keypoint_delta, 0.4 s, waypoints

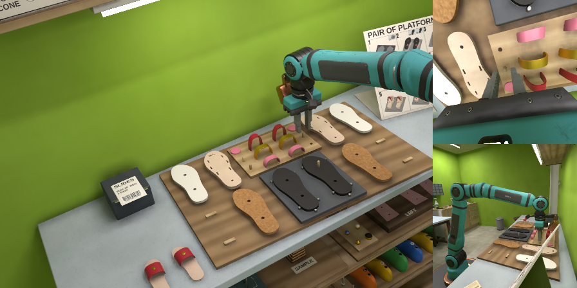R 166 863 1239, 0 100 0, -90 0 -43, 25. Camera 1746, -8 58 81, 99 13 0

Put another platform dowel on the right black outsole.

R500524501500500500500500500
